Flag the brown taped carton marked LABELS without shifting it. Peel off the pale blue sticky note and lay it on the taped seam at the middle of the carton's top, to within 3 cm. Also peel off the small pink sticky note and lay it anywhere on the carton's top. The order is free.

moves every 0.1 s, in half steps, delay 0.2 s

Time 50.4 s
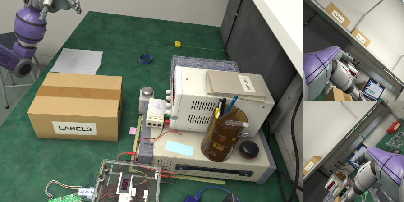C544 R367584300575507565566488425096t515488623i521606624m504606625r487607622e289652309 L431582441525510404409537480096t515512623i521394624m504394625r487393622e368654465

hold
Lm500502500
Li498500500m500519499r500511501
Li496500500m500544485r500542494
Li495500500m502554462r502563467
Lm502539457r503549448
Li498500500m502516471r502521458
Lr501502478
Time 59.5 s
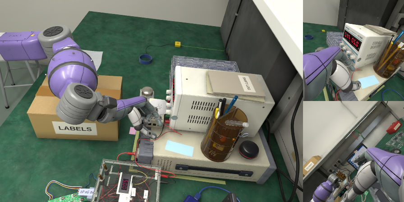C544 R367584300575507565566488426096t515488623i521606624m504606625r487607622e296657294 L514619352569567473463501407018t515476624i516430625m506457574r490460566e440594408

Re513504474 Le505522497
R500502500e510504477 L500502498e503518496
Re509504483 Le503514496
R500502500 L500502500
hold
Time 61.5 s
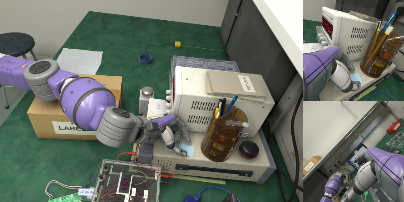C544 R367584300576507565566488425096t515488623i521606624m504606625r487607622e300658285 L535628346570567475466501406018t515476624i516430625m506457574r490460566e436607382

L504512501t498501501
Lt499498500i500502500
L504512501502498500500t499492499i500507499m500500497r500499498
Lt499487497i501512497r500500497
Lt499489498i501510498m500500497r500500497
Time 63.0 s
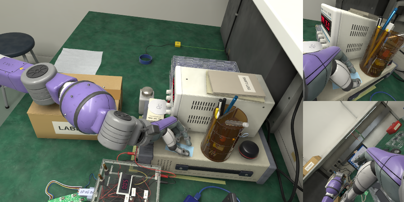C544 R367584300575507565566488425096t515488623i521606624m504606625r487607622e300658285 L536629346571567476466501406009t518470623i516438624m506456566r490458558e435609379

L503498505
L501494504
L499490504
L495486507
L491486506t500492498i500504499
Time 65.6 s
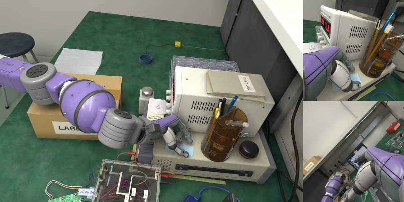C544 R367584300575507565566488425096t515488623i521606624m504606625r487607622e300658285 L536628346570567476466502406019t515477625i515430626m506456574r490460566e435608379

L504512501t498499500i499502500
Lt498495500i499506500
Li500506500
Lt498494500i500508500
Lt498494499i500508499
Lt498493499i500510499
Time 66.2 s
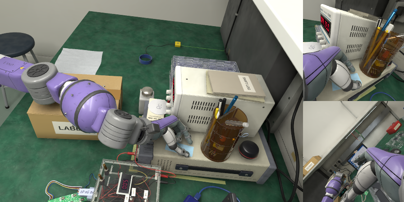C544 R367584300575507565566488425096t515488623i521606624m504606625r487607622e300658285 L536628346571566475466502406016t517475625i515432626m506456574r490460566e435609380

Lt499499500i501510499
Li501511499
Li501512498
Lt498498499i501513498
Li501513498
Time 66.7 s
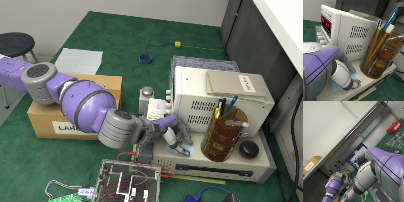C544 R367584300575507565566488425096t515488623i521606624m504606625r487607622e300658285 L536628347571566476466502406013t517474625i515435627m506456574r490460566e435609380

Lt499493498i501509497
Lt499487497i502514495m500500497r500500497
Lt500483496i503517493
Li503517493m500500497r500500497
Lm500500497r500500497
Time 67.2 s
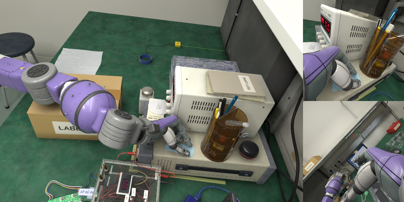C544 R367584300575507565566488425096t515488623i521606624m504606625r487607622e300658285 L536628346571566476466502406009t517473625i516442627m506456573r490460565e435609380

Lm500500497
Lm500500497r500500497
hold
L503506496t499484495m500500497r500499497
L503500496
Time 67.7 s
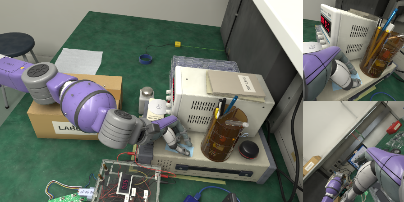C544 R367584300575507565566488425096t515488623i521606624m504606625r487607622e300658285 L536629346570567475466502406008t517472625i517442627m506456568r490460560e435609380

L503498496m500500497r500499498
L502496498
L500494498
L500490498m500499499r500499499
L500490498
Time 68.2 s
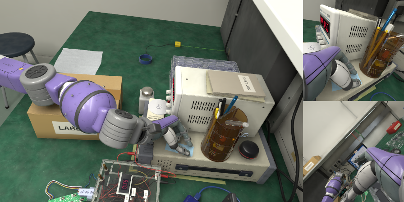C544 R367584300575507565566488425096t515488623i521606624m504606625r487607622e300658285 L536628346570567476466502406008t516472625i516441626m507456564r490458557e434608378

L500490498
L500492498t500487497i501515495m500500499r500499500
L500492498t500490497i501512496
L500492498
L498494500t501492498i502510497m500500501
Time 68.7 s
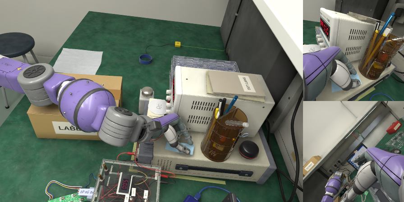C544 R367584300575507565566488425096t515488623i521606624m504606625r487607622e300658285 L536626346570567476466502406009t515472625i516441626m507455563r490457556e434607377

L498492500t501491498i502511496r500501501
L498492500t501489498i502513496
L498494500t501487497i502514495
Lt502486496i503515494r500499499
Lm500500499
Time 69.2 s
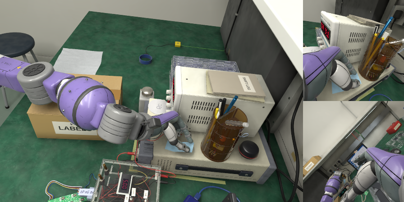C544 R367584300575507565566488425096t515488623i521606624m504606625r487607622e300658285 L536624346570567476466502406008t514471625i516441626m507455563r490458557e434606378

L500500498t502489497i502512496
Lt501488497i501513496
Lt502486496i502515495
L500498498498500498500t502484496i502517494
L498498498497500495500t502485496i502516494
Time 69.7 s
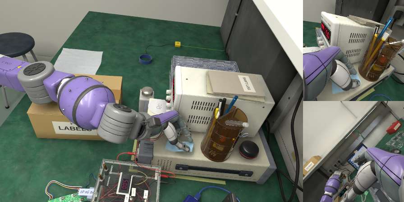C544 R367584300575507565566488425096t515488623i521606624m504606625r487607622e300658285 L536624346570567476466502406008t514472625i516442626m507455563r490457556e434606378

L496496497497500493500t503484496i503517494
L496494499497500491500
L494494499495502491500
L496494501495502491500t502486496
L495494505497500491500t501491497i501510496
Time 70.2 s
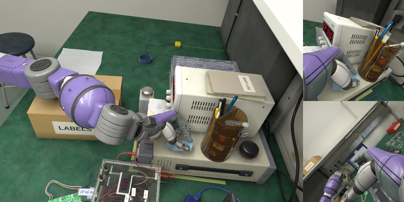C544 R367584300575507565566488425096t515488623i521606624m504606625r487607622e300658285 L535623346574562475466502406006t515470625i517443626m507455562r490457556e436606383

L495494503497500493500t500497499i500503499
L498494502497500495500t499505501i498494502m500501503r500501502
L498496502499500496500t499500502i499498502m500501512r500503510
L498496502t500498501r500503510
L500496500t500496500
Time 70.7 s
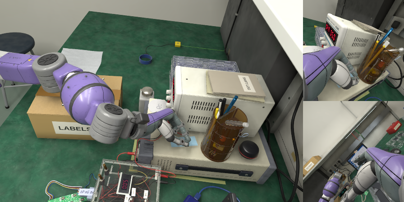C544 R367584300575507565566488425096t515488623i521606624m504606625r487607622e300658285 L534621346578557472466501406000t515465623i517449625m507456565r490458557e439606390

Lt500494500
hold
Lt500495500
Lt501496498i501505498m500500499r500500499
Lt501495498i501506498m500500498r500500498
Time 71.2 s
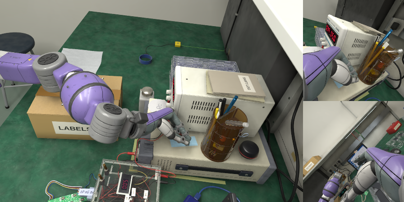C544 R367584300575507565566488425096t515488623i521606624m504606625r487607622e300658285 L534620346578556473466502406000t515461625i517448626m507456574r490460566e439606391

L493502503500494502500t500500499i500501500
L485502505501488506500t500509500i499490501m500501500r500500501
L474504508502482511500t500515500i498483501m500500502
L468506511504476513500t500514500i498482500
L467508512504474513500i499489499
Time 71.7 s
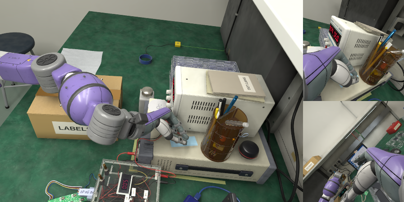C544 R367584300575507565566488425096t515488623i521606624m504606625r487607622e300658285 L532620347578559477471501404000t515465624i516444626m507457573r490460565e438606389

L467508512502474513500i500496499
L474506512502478511500
L481504507501486508500
L489502504501492504500
hold
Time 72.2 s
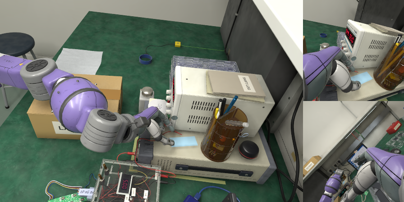C544 R367584300575507565566488425096t515488623i521606624m504606625r487607622e300658285 L524623351574567495492501400018t515476624i515430625m507456575r490460566e435605381

hold
hold
L508512499
L514522500
L514526502
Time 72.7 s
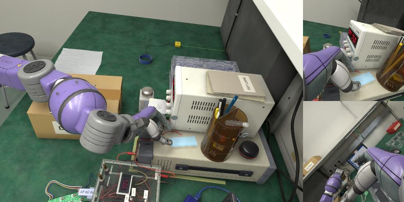C544 R367584300575507565566488425096t515488623i521606624m504606625r487607622e300658285 L523623351573568497494502400019t515476624i515430625m507456575r490460566e434605379

L512522502
L510518502
L506516501
hold
L506510503500500502500
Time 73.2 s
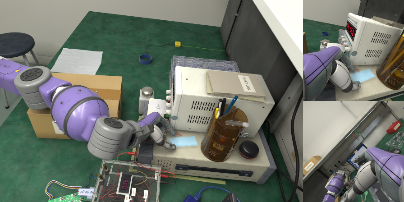C544 R367584300575507565566488425096t515488623i521606624m504606625r487607622e300658285 L526628352573568497494502400018t515476624i515430625m507456575r490460566e432608375

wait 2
Lt499499500i500502500
Lt499496500i500505500
hold
Li500506500
Lt499495500i500506500
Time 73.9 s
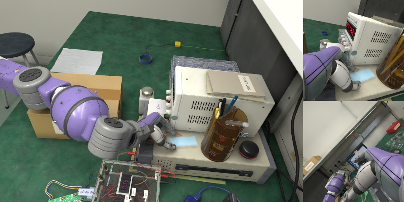C544 R367584300575507565566488425096t515488623i521606624m504606625r487607622e300658285 L526628352573568496494501400018t516476624i515431626m507456575r490460566e432608374

Li501507500
Lt499496500i501508499
Lt499495500i501509499
Li500508499
Lt499495500i500502499
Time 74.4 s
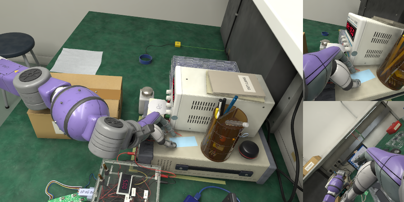C544 R367584300575507565566488425096t515488623i521606624m504606625r487607622e300658285 L526628352573568497494502400010t516471624i516436626m507456575r490460566e432608374

Lt498498499i500504499
Lt499493498i501509498m500501499r500500499
Lt499489497i502514496m500500497r500500497
Lt500485495i503517494m500500497
Lm500500497r500500497
Lm500500497r500500497
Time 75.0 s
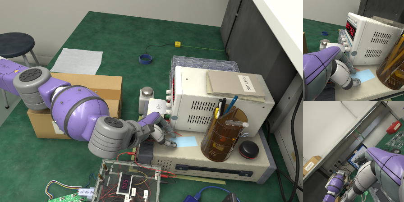C544 R367584300575507565566488425096t515488623i521606624m504606625r487607622e300658285 L526628352573568497494501400008t517470625i516439626m507456573r490460564e432608374

L502508500m500500497r500500497
L502502498
L500496498m500500497r500499497
L500492498
L498486500i501511496m500500497r500499497
L496484499t500495499m500500497r500499498
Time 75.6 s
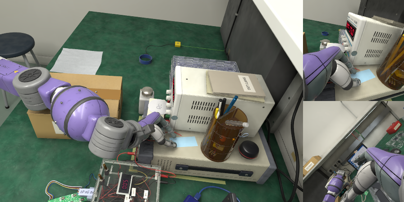C544 R367584300575507565566488425096t515488623i521606624m504606625r487607622e300658285 L526628352573568497494501400003t517467624i517444625m507456568r490459559e432608374

L494484499t499506503i499494503m499501508r500501509
L496490501t499502502i499497503
L498494502t500499501i500499502
Lt500495500i500503500m500499502
Lt500495500
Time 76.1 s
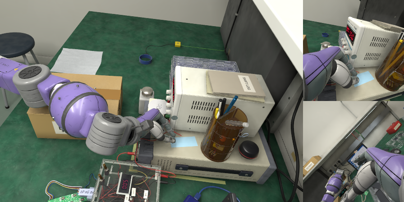C544 R367584300575507565566488425096t515488623i521606624m504606625r487607622e300658285 L525625352573568496494501400000t515465624i516446625m506457572r490460564e432606375

Lt499496500
Lt500499499i501503499
L500500500t500499499
Lt500504500i499497500
Lt500510500i498488500
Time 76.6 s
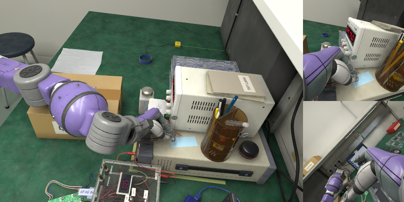C544 R367584300575507565566488425096t515488623i521606624m504606625r487607622e300658285 L525625352573568496494501400000t515460624i517448626m506456574r490460566e432606375

Lt500513500i498481501
Li499488500
Lt500505500
hold
hold
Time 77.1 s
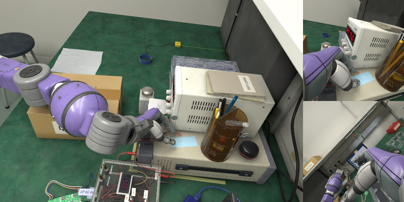C544 R367584300575507565566488425096t515488623i521606624m504606625r487607622e300658285 L525624352573568497494501400013t515473624i515433626m506456574r490460566e432606375

L502504500
L506516501498498498500
L506526501499496496500
L504522501
L502516500
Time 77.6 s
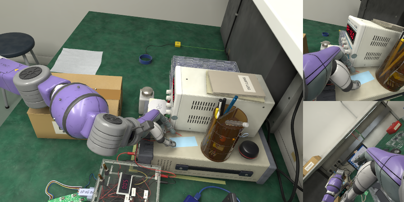C544 R367584300575507565566488425096t515488623i521606624m504606625r487607622e300658285 L526627352574568497495501400015t515474624i515433626m506456574r490460566e432607375

L502514500
L502516500
hold
Lt498496500i499505500
hold
